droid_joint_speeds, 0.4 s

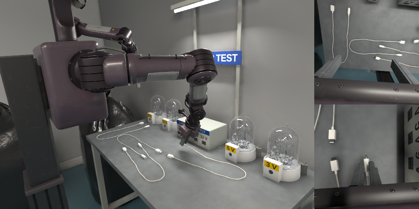R joints 89 26 -124 80 -34 22 55, 524 -48 851, -5 45 -89, 99 12 1, 11. L joints -25 136 34 115 -70 36 145, 434 273 1136, 0 0 -100, 0 -100 0, 110. Torso joints 779. Base. Camera -113 -792 1329, 53 81 -26, 82 -57 -7

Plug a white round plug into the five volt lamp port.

[-0.01, 0.72, 0.22, 0.61, -0.04, -0.68, 0.76, 1.00, 0.00, 0.00, 0.00, -0.01, 0.00, 0.00, -0.01, 0.00, 0.000, 0.000, 0.000, 0.000]
